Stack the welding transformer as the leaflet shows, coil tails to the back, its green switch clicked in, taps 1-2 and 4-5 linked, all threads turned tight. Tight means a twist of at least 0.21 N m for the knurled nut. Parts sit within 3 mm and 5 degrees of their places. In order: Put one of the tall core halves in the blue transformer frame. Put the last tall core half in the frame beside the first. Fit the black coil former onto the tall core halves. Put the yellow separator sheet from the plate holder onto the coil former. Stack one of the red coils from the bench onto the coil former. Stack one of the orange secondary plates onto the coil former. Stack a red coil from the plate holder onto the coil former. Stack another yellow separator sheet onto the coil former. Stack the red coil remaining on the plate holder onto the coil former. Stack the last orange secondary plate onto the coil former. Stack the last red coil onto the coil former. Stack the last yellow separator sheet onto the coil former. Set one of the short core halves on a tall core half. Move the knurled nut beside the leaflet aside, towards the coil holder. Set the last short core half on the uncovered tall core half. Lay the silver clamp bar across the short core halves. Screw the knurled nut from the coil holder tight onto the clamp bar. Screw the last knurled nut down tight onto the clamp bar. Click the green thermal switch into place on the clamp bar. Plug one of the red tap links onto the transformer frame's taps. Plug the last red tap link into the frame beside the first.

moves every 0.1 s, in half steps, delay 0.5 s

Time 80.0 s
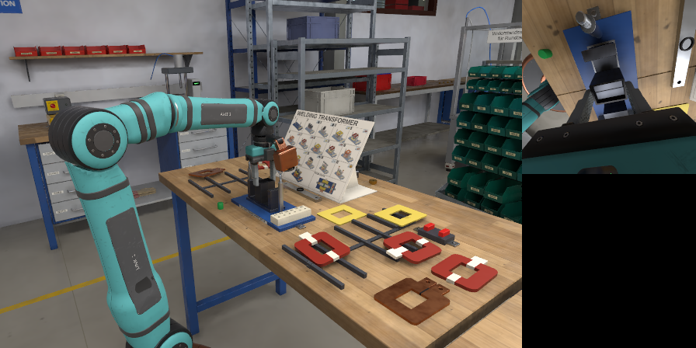C518 R502602536500600500583500555056

R500496498
R500478498
R503456497500498500500
R525422492500490500500
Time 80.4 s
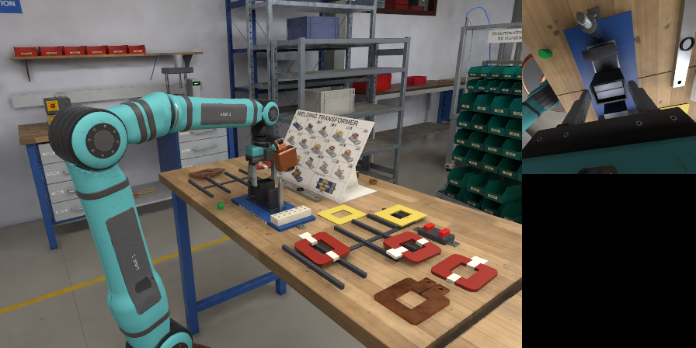C518 R501602536500600500583500555067

R553402488500478500540
R592408479500462500540
R624430470500450500532
R648462465500442500500
R660486462500438498500
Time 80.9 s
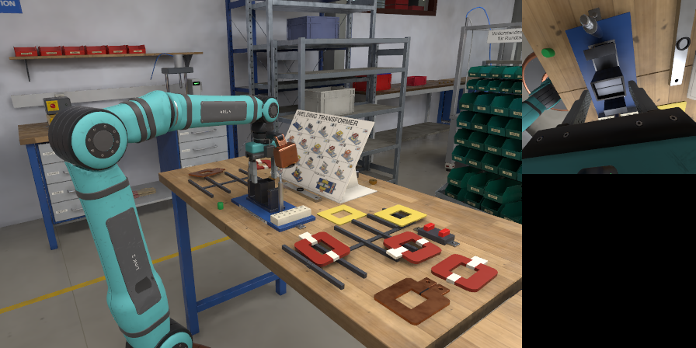C518 R503596536500600500583500556067

R662506462500434498500
R661516460500434498500
R661524460500434498500
R660528462500436498500
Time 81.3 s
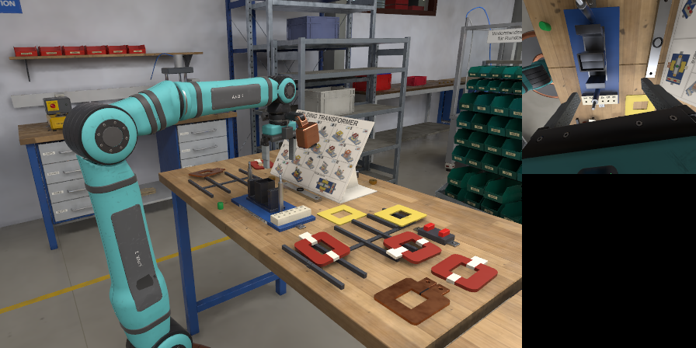C518 R521583532500600501565500576110

R660532462500436498500
R660534462500436498500
R660538462500436498500
R658540463500436498500
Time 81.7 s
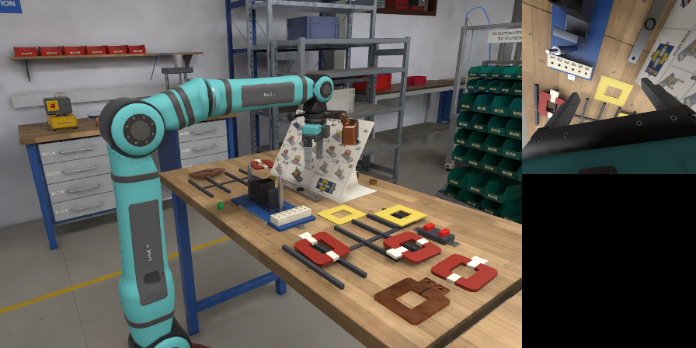C518 R548585526499600501532500595110

R656546463500436498500
R650552464500438498500
R640564466500444498500
R622572470500450498500
